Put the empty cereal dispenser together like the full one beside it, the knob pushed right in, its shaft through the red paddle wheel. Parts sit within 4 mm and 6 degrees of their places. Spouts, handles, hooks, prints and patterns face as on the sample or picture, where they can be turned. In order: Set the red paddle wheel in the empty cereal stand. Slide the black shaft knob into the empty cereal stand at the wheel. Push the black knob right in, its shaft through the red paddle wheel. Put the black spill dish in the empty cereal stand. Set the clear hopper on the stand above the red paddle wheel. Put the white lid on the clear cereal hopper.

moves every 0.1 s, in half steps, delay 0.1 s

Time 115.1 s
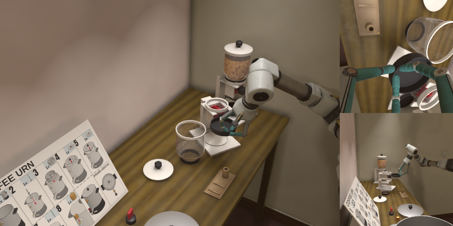C535 R556705509481589541460455580010t500491699i511506699m489505699e648675495

R548614545500498500500
R537610554
R524600561
R499576578
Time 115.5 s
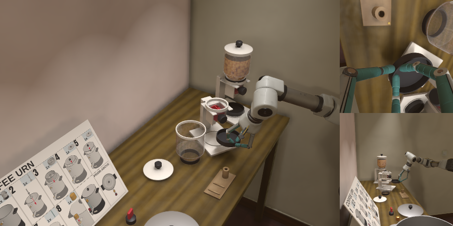C535 R564725518481589541459455580010t500491699i511506699m489505699e664679489

R474552592
R457532601
R451520598
R459510578
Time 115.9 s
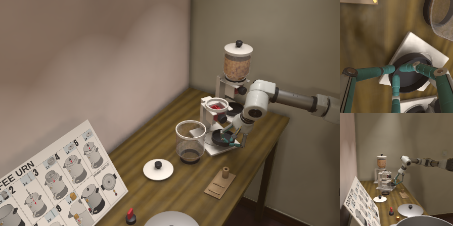C535 R560735534481590540459456580010t500491699i511506699m489505699e663678489

R471504555
R485500530
Re490540499
Re496542496
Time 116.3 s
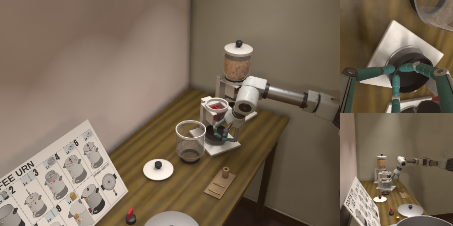C535 R555737544481589540459455580010t500491699i511506699m489505699e656676492

R501496496503500503500
Re496542499
hold
R501496499500500500500
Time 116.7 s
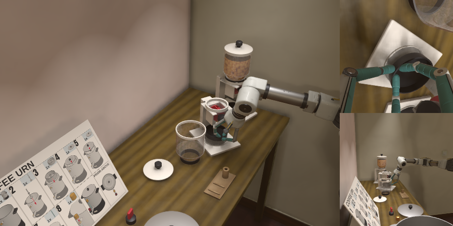C535 R555737544480589541460454579010t500491699i511506699m489505699e656676492

R499502499499500496500
R497510500497500492500
R496514499497500489500
R499514499499500490500
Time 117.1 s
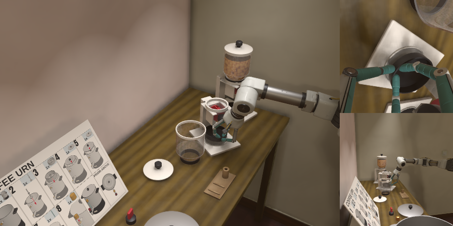C535 R555738544483590540459456580010t500491699i511506699m489505699e655675493

R499512499
R501512499500500497500
R501510499
hold
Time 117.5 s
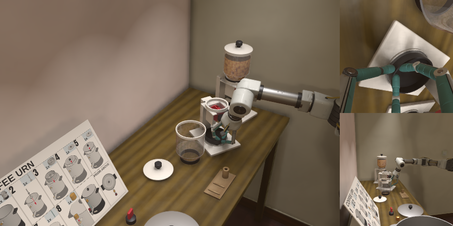C535 R554741544486591540457458580010t500491699i511506699m489505699e652674494

hold
hold
Ri501502501m499504502
Ri502503502m499505502
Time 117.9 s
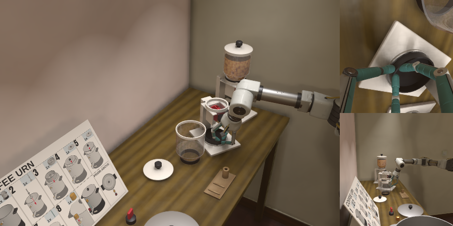C535 R554742544486591540457459580009t500491699i511506699m490504698e651674494

Rm499506502
R500496497i502500501m499503501
Ri502497500m498499500
Ri501494498m499496499
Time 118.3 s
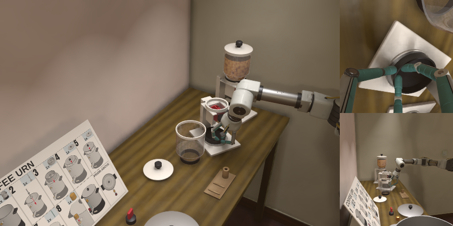C535 R554742544486591540457458580012t500494698i512510701m489511701e651674494

hold
hold
Ri499498500m500496499
Ri499497500m500493499
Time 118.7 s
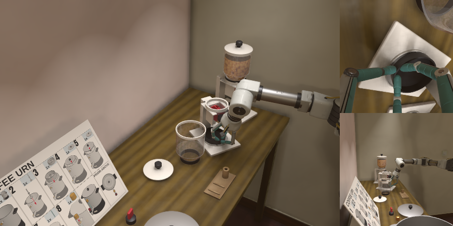C535 R554742544486591540457458580011t500494698i512507699m488509700e651674494

R501492499i498496500m501492499
R501484499i498495500m501491499
R501474499i499495499m502492498
R501468496i499495499
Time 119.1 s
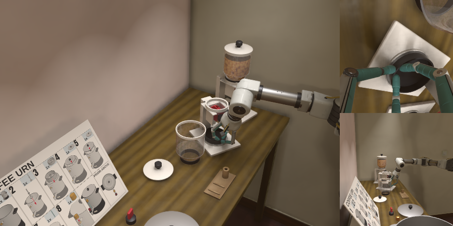C535 R554741544486591540457459580010t500492699i511507700m488506700e651674494

R501470496
hold
R501490499
Ri501502499m499506501
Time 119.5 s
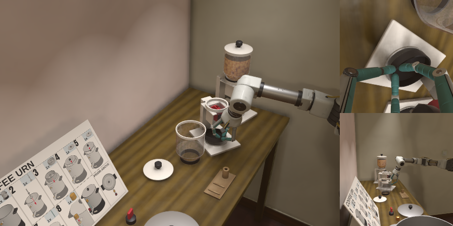C535 R554737544486591540457459580009t500492699i511506700m489503699e651674494

Ri503503499m498509502
Ri503503499m497510502
R503496497503500500500m498502501
R504498496508500500500i501498500m500496499
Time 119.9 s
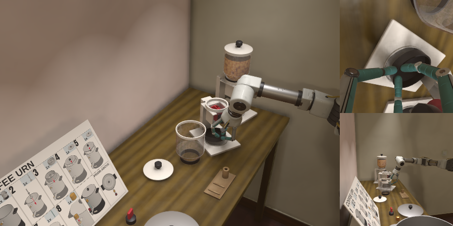C535 R554737544486591540457458580013t500495698i513509699m487513701e651674494

R504498493516500501500i500495501
R504500490524500501500i499493501m502496499
R506498491527500501500t500503499
R506498491524500501500i498500500e516506496
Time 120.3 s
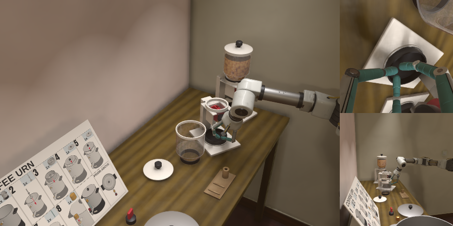C535 R555737544486586548457451576008t500497697i513504700m488507700e653674493

R504498493518500501500i499503500
R503498494
Ri500502500
hold
